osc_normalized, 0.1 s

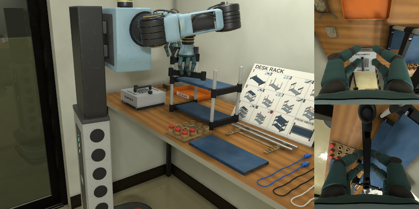R 368 46 1021, 1 0 -100, 81 59 1, 10, tips 19 -13 130, 19 14 130, -19 13 130, -19 -13 130. L 458 361 1058, 0 -1 -100, 16 -99 1, 25, tips 19 21 131, 19 -21 131, -19 -21 131, -19 21 131. Base. Camera -323 -1117 1297, 40 86 -31, 91 -42 1

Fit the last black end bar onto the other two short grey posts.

[0.092, -0.122, 0.070, 0.000, 0.003, 0.202, 1.00, 0.000, 0.000, 0.000, 0.000, 0.000, 0.000, 0.000, 0.000, 0.000, 0.000, 0.000, 0.000, 0.000, 0.000, 0.000, 0.000, 0.000, 0.000, 0.56, 0.000, 0.000, 0.000, 0.000, 0.000, 0.000, 0.000, 0.000, 0.000, 0.000, 0.000, 0.000, 0.000, 0.000, 0.000]
